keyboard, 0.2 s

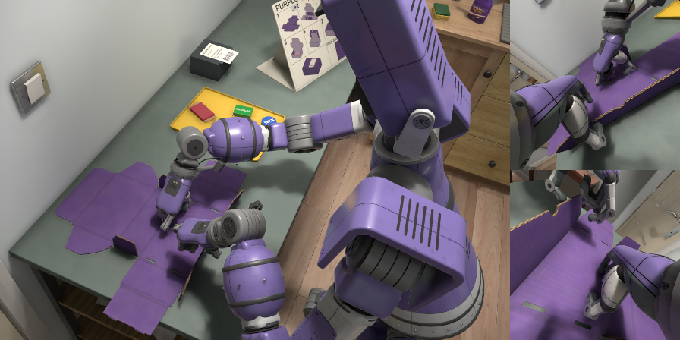R -126 995 688, 1 100 3, -47 3 -88, 29, tips 16 16 107, 16 77 106, 7 44 74, -10 40 66. L -64 936 568, -5 100 2, 92 5 -40, 30, tips 16 -16 107, 16 -77 108, 7 -43 74, -10 -40 66. Base. Camera 994, 6 75 66, 100 -8 0

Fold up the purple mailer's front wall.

L> a1 r1
